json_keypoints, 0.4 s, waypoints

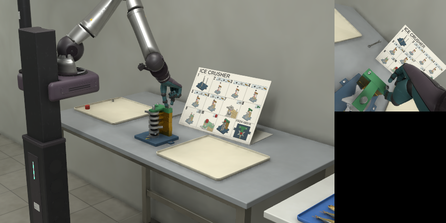R 377 -285 169, 0 -1 -100, 99 14 0, 13, tips 15 27 124, 15 66 125, 7 44 74, -10 40 66, -21 39 60. Base. Camera -1142 -1862 813, 66 69 -30, 72 -69 0
{"arm": {"points": [377.0, -283.2, 288.5, 360.6, -286.9, 168.6, 392.8, -282.4, 168.5], "thumb": [14.6, 27.3, 124.0], "index": [15.2, 66.1, 125.3], "middle": [6.6, 43.7, 74.5], "ring": [-10.0, 40.0, 65.9], "little": [-21.3, 38.7, 59.5]}, "base": [0.0, 0.0, 0.000]}

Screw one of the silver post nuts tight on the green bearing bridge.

{"arm": {"points": [374.6, -285.1, 287.5, 366.1, -299.9, 167.6, 382.1, -270.7, 167.5], "thumb": [14.7, 27.2, 124.0], "index": [14.8, 66.7, 125.1], "middle": [6.5, 43.8, 74.6], "ring": [-10.0, 40.1, 66.0], "little": [-21.0, 38.9, 58.7]}, "base": [-0.1, 0.2, 0.000]}
